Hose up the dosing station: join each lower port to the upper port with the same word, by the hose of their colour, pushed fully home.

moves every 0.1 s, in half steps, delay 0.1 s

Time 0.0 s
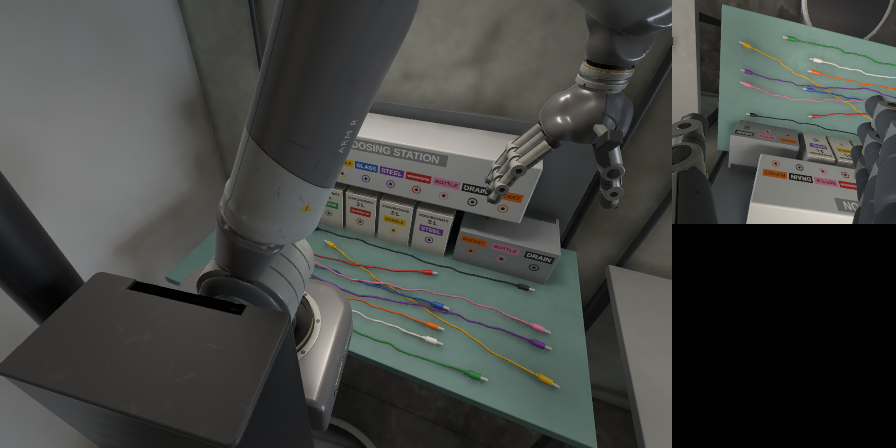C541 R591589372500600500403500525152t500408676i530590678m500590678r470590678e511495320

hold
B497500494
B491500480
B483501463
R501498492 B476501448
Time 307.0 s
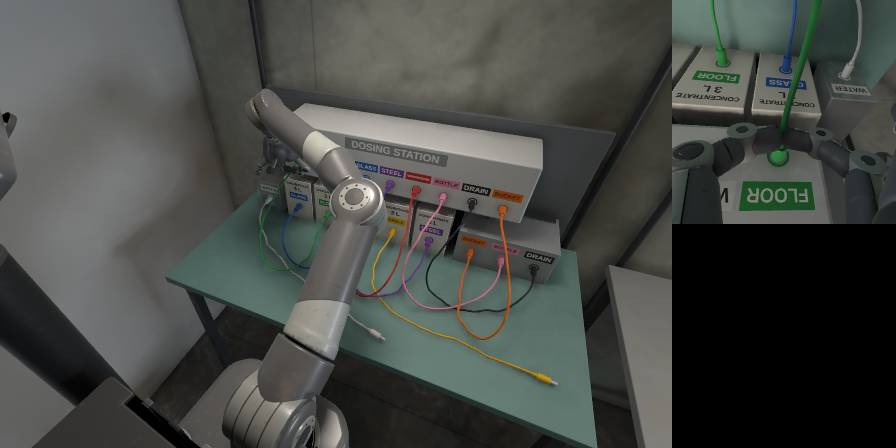C541 R459650490509590542405495531000t500487658i530611667m500507660r470611667e510607383

Rt500507496
R498502499m500488493
R497502497t500508496i500499501m500487493
Rm500486492r500499501
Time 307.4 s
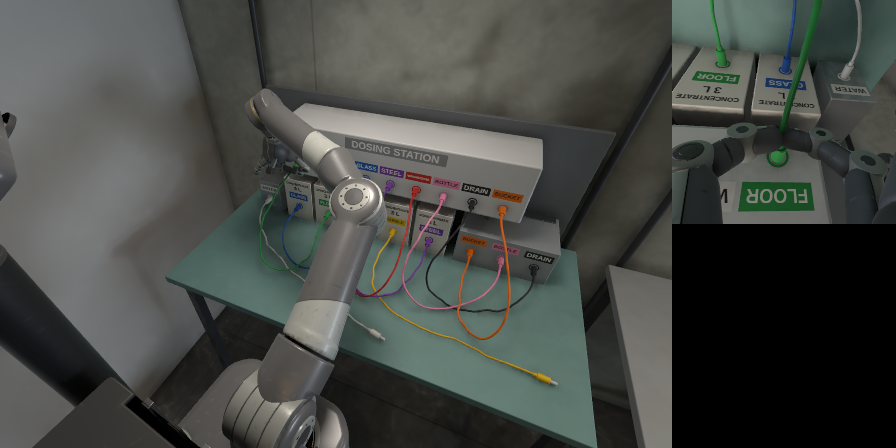C541 R459650490509590542405495531000t500487658i530613666m500507660r470613666e510607383

R499500497t500509495i500498501
Ri500498501m500485491r500498501
Rt500510494i500498501m500484490r500498501
Rr500498501
Rt500511494i500499501m500483489
R498500495t500511493i500498501m500482488r500499501
Rt500512493i500498502r500498501
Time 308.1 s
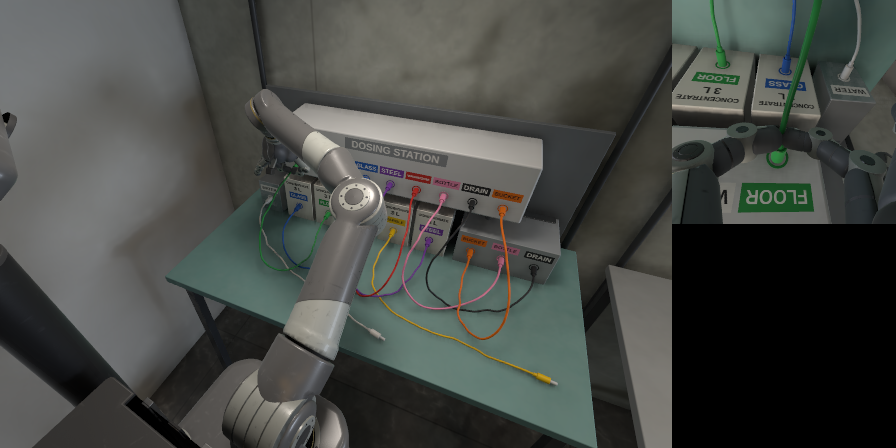C541 R459650490509590542405495531000t500487658i530610668m500507661r470610668e510607383

Ri500498501m500481488r500498502
Ri500498501m500480487r500498502
Rt500513492i500498501m500479486r500498501
Rm500480486r500498501
R498500499t500508494i500504498m500487490r500503497
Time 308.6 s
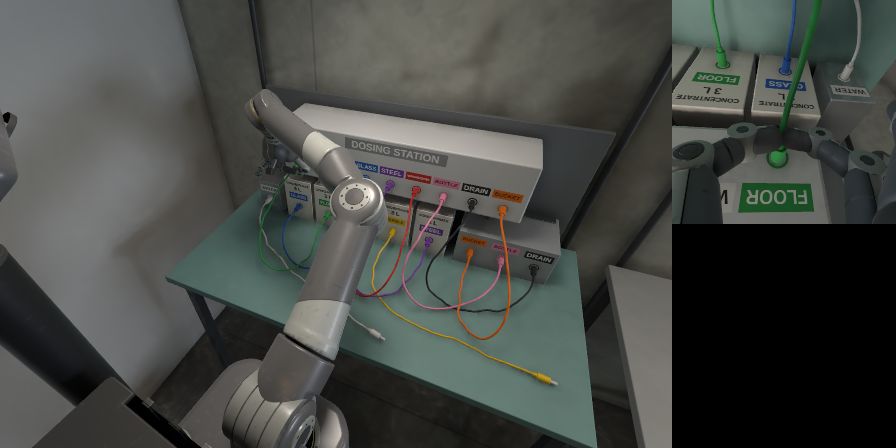C541 R459650490509590542405495531000t500487658i530607670m500507661r470607670e510607383

R500500500t500498498i500512492m500502497r500512491
Rt500491499i500515489m500512499r500517488
R498496499t500490500i500513490m500514500r500514489
R499480497t500491500m500513500e497496501
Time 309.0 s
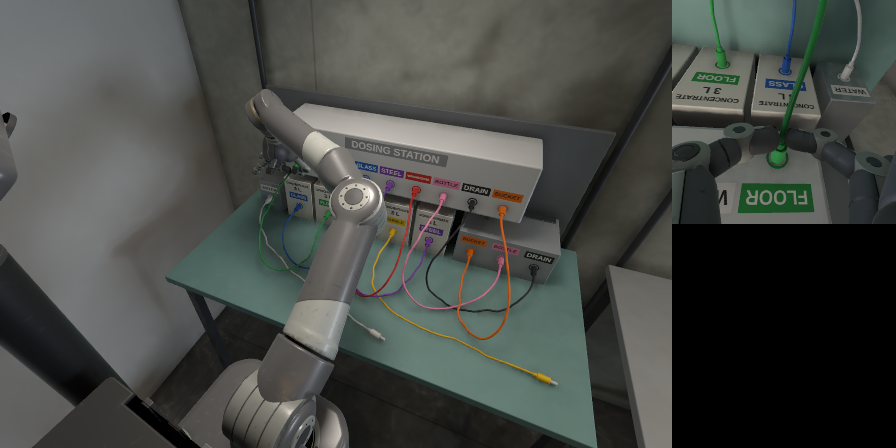C541 R459650490509590542405495531012t500481657i530621660m500516659r470623658e509607383

R500464494t500496501m500506501e495488496
R505462483500506500500m500501500r500505496
R509466467499514502500r500505496
R518474447501522503500t500501500
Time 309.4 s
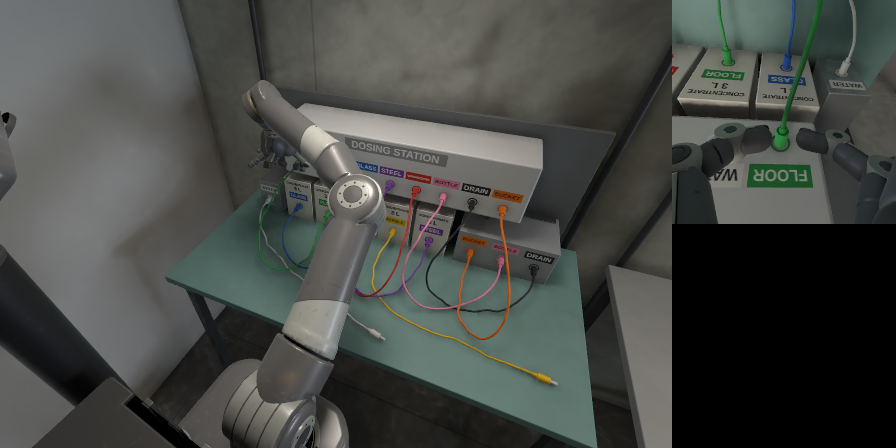C541 R460642486510590541407494536021t500477658i530625657m500521660r470623659e510603380

R530488428501530503500e544474462
R536496418498534504500e548478457
R538502414498534504500e547478455
R538506410498536504500e543478453
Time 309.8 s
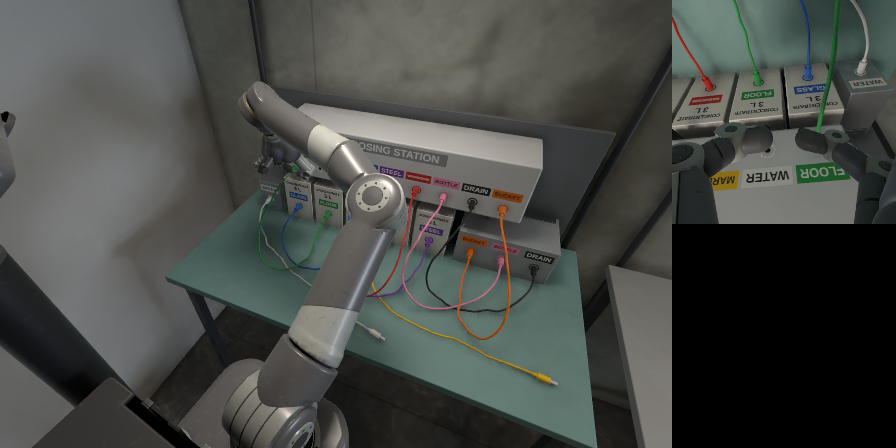C541 R467641469518590539418492557020t500477658i530625657m500521660r470625657e520597370

R538506408498536504500e541482454
R540508410497536501500e538484455
R541512413497536501500e534486456
R539514412498536504500e534488454
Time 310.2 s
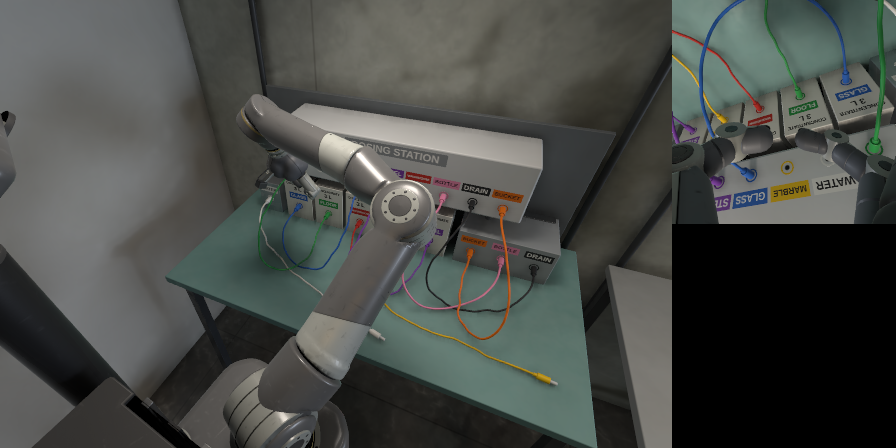C541 R476643448526591533437490577020t500477658i530625657m500521660r470625657e530594360

R541516413498538504500e534492454
R541516413497538501500e532494455
R540518415497536501500e529496456
R542520416497536501500e530498454
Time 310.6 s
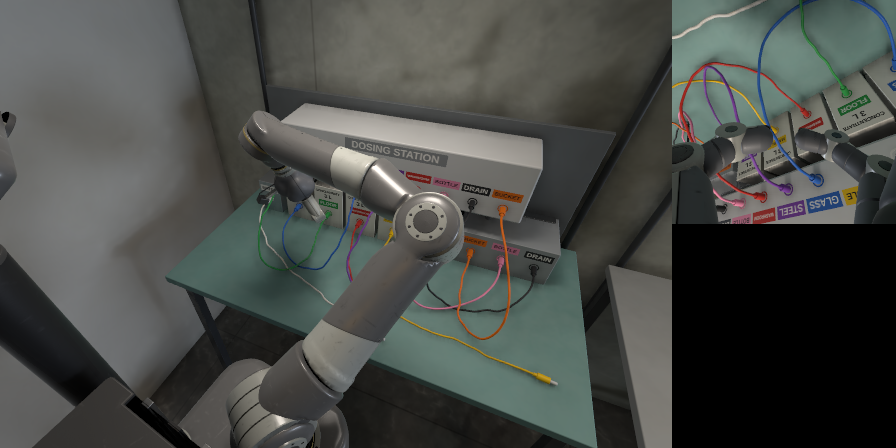C541 R484647429532591526461488591020t500477658i530625657m500521660r470625657e538593349

R542524416497538501500e531502457
R542526420497538501500e531506457
R543528423497536501500e529508456
R544530425497536501500e528510458
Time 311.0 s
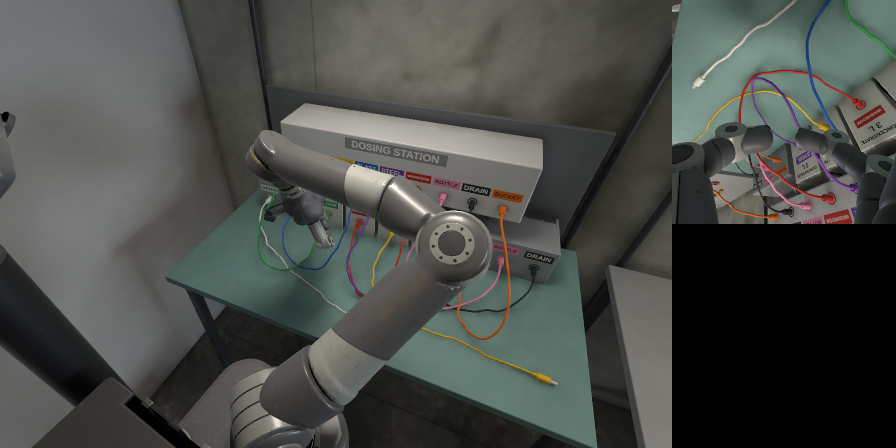C541 R494652410537591516488488598020t500477658i530625657m500521660r470625657e545595338

R543532427496538500500e530514460
R544534432495536502500
R544538436495536502500
R545540439496536500500
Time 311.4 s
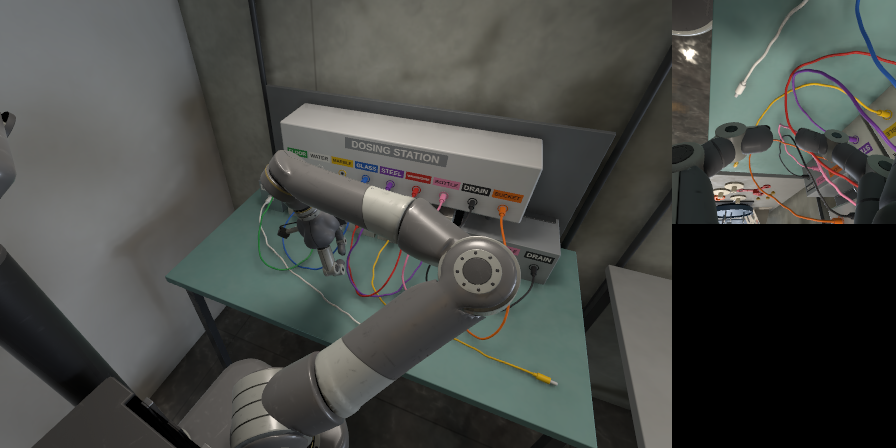C541 R502659396539592505512489599020t500477658i530625657m500521660r470625657e550598331

R544542442496536500500e526528463
R544548451495536502500e528534468
R542556461493534501500e527536477
R535570473493528501500e524544490
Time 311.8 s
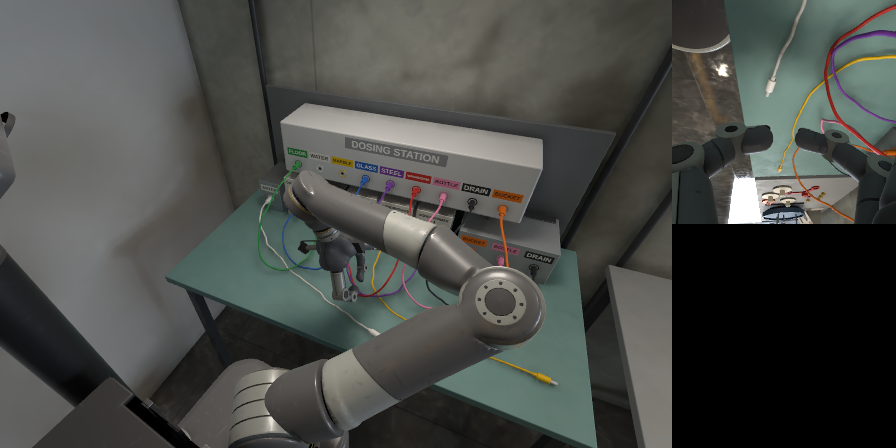C541 R513671383537593490542493591020t500477658i530625657m500521660r470625657e558606321

R526586485495520502500e523554501
R513590495497510501500e524558510
R503586499500504500500e516554518
R498568499e511542515
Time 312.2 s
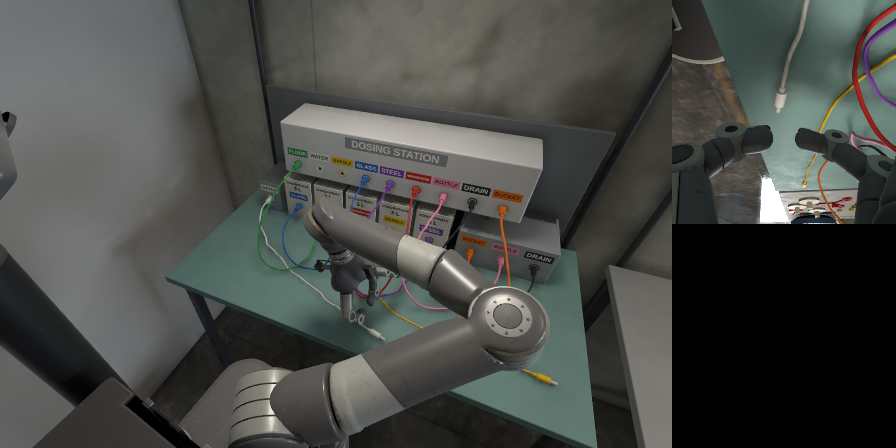C541 R516690381534593484551496586020t500477658i530625657m500521660r470625657e563618323

R500546500e507530509
R500522500
hold
hold
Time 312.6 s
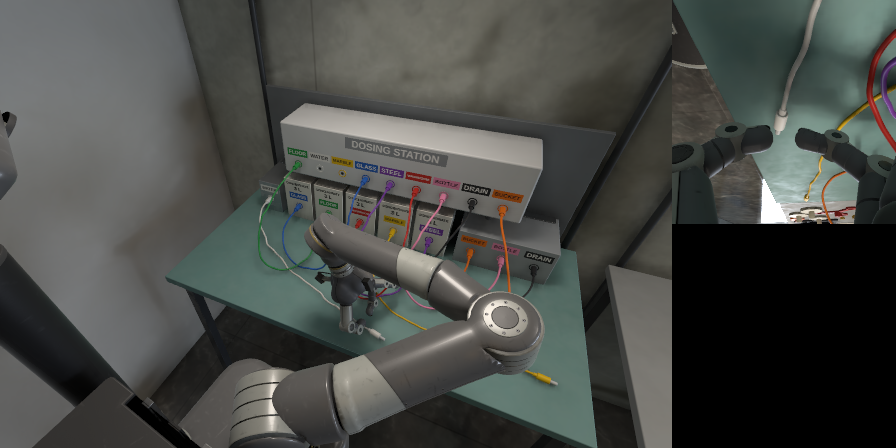C541 R516696381534593484551496586020t500477658i530625657m500521660r470625657e564622324

R500500500
R500504500
R499516502500504500500
R501530503500508500500
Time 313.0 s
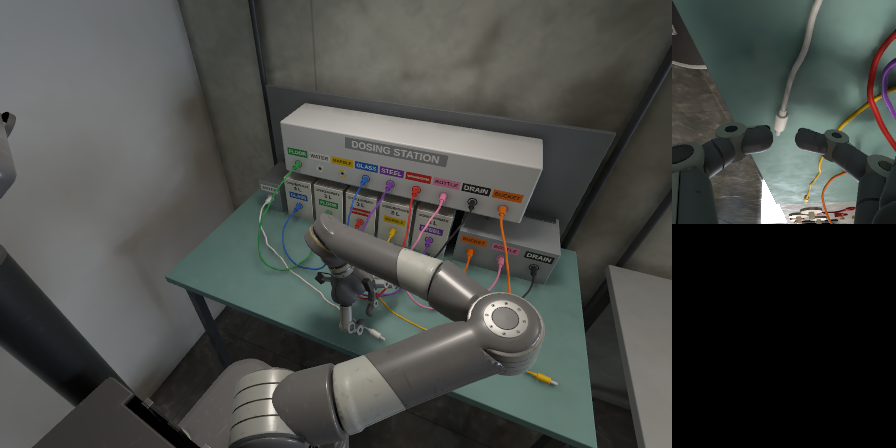C541 R516698381534593484552496585020t500477658i530625657m500521660r470625657e564623325

R503540503500510500500
R501542503500508500500
R499534502500504500500e505528509
R499522502
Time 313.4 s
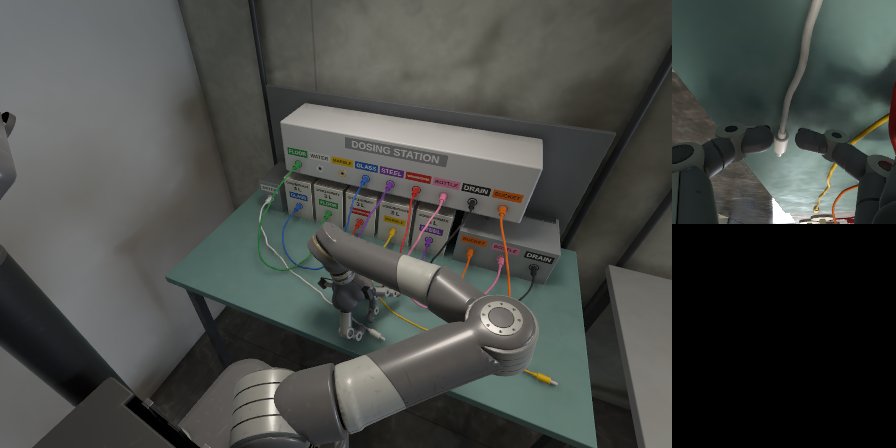C541 R517706381533593482557496582020t500477658i530625657m500521660r470625657e565629327

R500512500
hold
hold
Ri500498501
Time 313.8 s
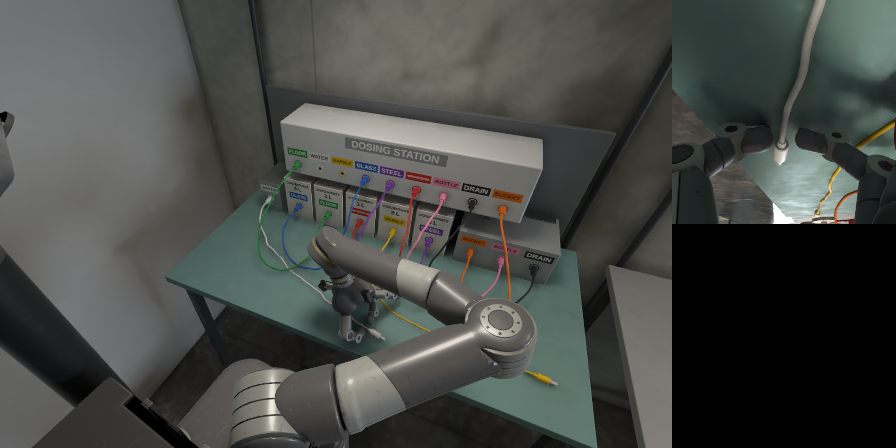C541 R517708381533593483557495582020t500478657i530626656m500521660r470625657e565630327

Ri500498502
Ri500497502
Rt500499501
Rt500502501m500497500
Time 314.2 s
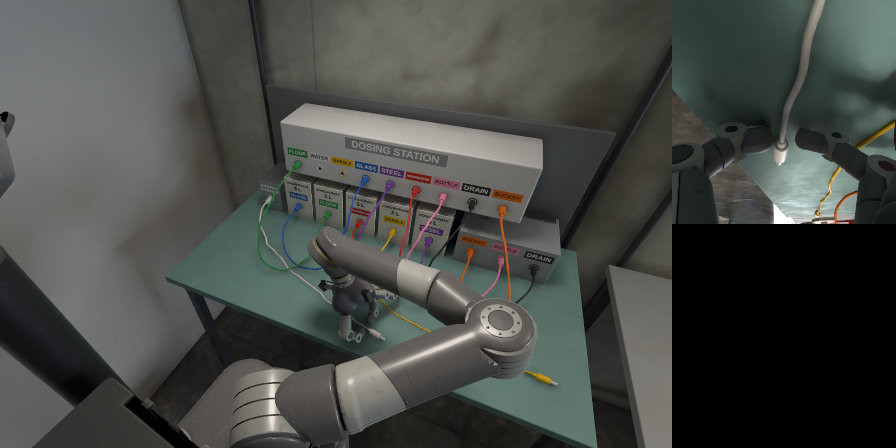C541 R517708381533593483557495582020t500478657i530626656m500521660r470625657e565630327

Rt500504500i500499501m500495500
hold
Rt500504500m500495500
Rm500495500
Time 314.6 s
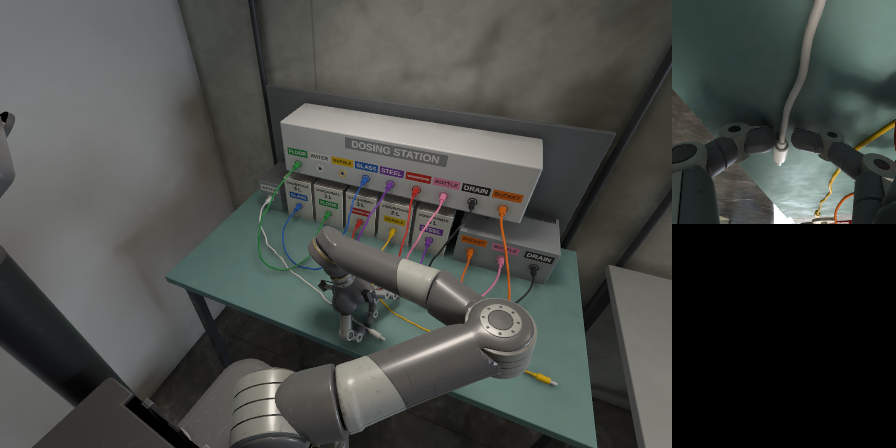C541 R517708381533593482557495582011t500481657i530626655m500516660r470625657e565630327

Rt500503501m500495500
Rt500503501m500495500
Rt500503500m500495500
Rt500504500m500495500
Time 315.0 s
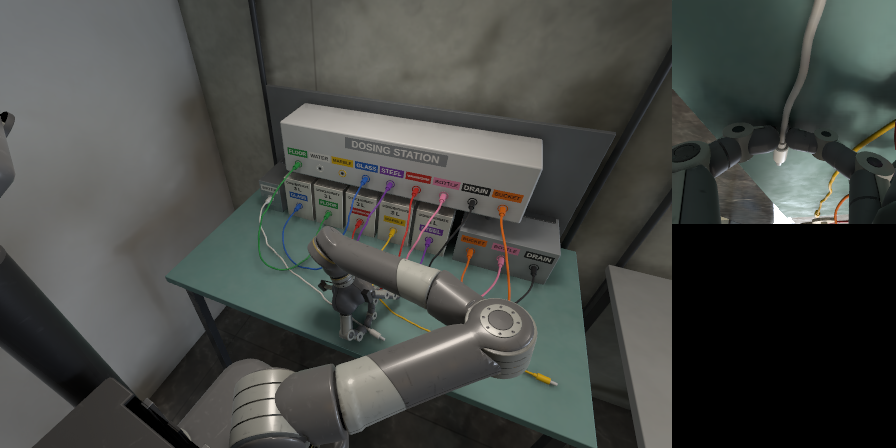C541 R517708381533593482557495582004t500484658i530626655m500511660r470625657e565630327

Rt500504500m500495500
Rt500504500m500495500
Rt500502499i500498502m500495497r500499500
Rt500510494i500495505m500483489r500497503
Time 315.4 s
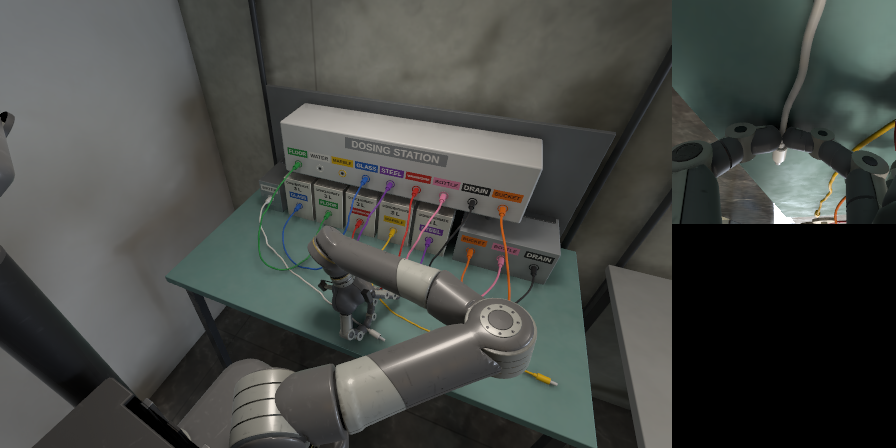C541 R517708381533593482557495582000t500485658i530626655m500508661r470624657e565630327

Rt500518488i500493506m500473479r500493506
Rt500520486i500493506m500469475r500493506
Ri500493506r500491507
Ri500493506r500492506
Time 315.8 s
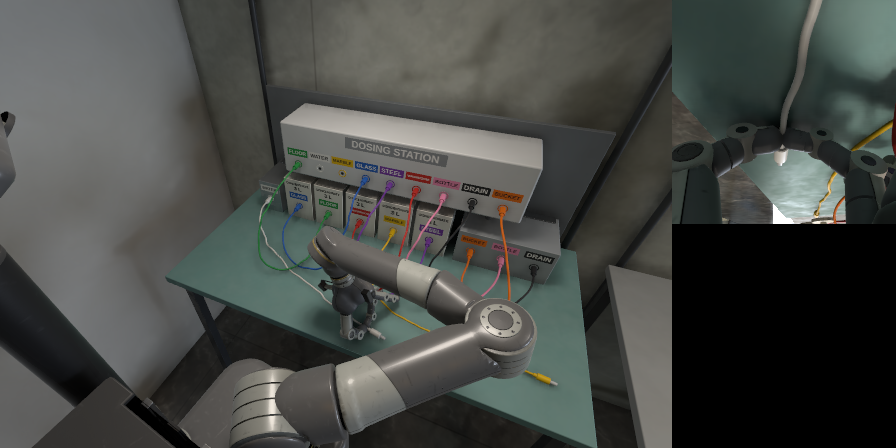C541 R517708382533593483557495582000t500487657i530625657m500507660r470616665e565630327

Rr500495503
R499500497r500498501
R499482497i500493506
R499462497i500493506r500503498
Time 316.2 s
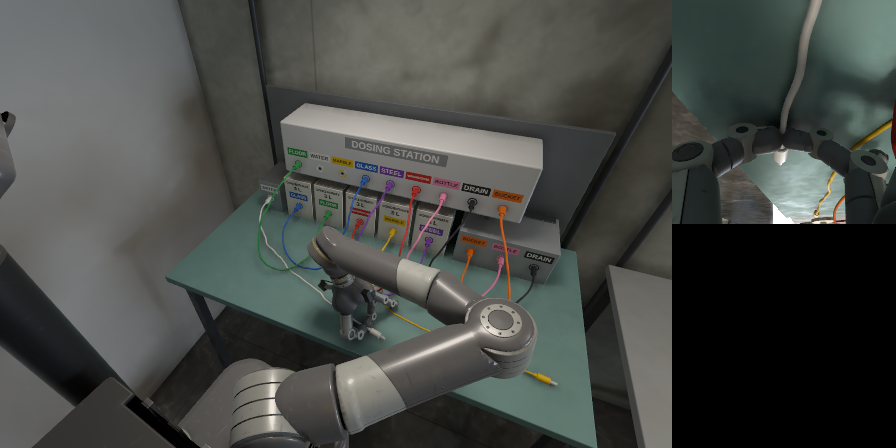C541 R517706382533593483557495582000t500487657i530621660m500507660r470604673e565629327

R501456498t500519488i500492506m500470477
R500458500t500516491i500492506m500475482r500503498e496478494
R500474500t500512493i500492506m500479486r500500499
Rt500509495i500492505m500483490
